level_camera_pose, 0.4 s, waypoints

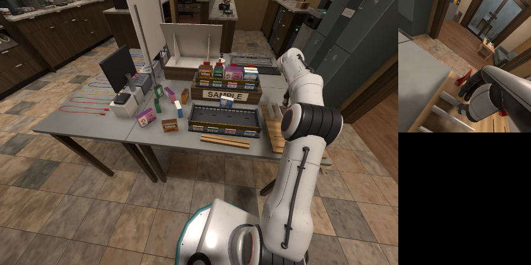R 538 516 621, -1 100 -1, 99 1 -14, 15, tips 21 48 177, 34 85 179, 9 84 178, -14 58 93, -31 56 84. Base. Camera 582, 0 77 63, 100 0 0
R634629405499600499599501486015t500500500i500500500m500500500r500500500l500500500 B500500500

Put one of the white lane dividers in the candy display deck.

R635636405499600499599501486016l501500499
